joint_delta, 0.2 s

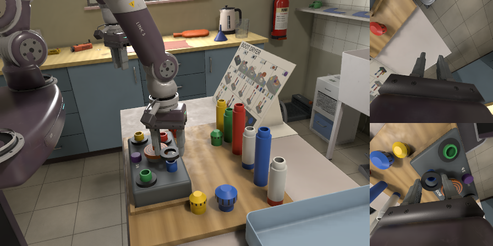R joints -18 31 19 106 1 23 -51, 410 -75 142, 0 1 -100, -92 38 0, 52. L joints 39 9 22 110 0 39 1, 319 399 252, 0 0 -100, -64 77 0, 30. Torso joints 807. Base. Camera 333 -693 538, 17 87 -46, 97 -23 -7

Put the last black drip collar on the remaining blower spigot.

R500515506493501488499495 L500501500499500500501500
